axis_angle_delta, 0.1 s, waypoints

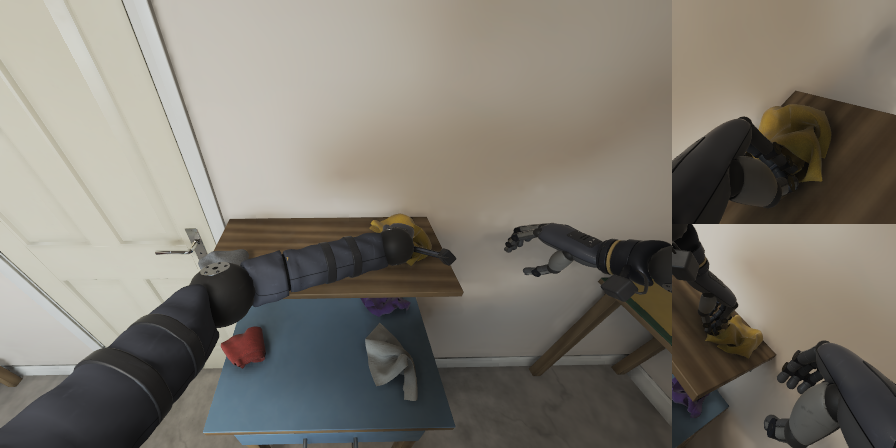R 532 -400 1234, 38 18 -91, 82 39 42, 40, tips 15 19 124, 21 74 125, 4 75 125, -12 75 121, -28 77 109. L 645 -178 1139, 26 -9 -96, -91 32 -28, 0, tips 15 -37 125, 22 -52 126, 4 -51 126, -12 -47 121, -28 -49 109. Base. Head 0 38. Camera 136 0 1639, 79 0 -62, 0 -100 0

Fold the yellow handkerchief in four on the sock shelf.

right position: 0.0 0.0 0.0; gripper: 4.0; thumb: 0.0 0.0 0.0; index: 0.0 0.0 0.0; ring: 0.0 0.0 0.0; little: 0.0 0.0 0.0
left position: -0.1 0.1 0.3; thumb: 0.1 -1.5 -0.5; index: -0.1 0.9 -0.3; middle: 0.1 0.6 -0.3; ring: 0.0 0.0 0.0; little: 0.0 0.0 0.0
base: 0.0 0.0 0.0
head: 0.1 -0.1
